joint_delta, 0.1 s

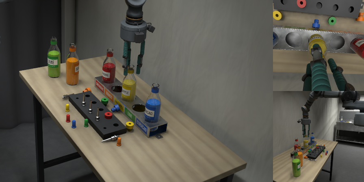R joints -26 41 69 67 -13 50 104, 658 -48 181, 2 0 -100, -75 67 -1, 45. Torso joints 933. Camera -137 -1221 883, 51 71 -49, 84 -54 9

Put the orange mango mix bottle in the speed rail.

hold
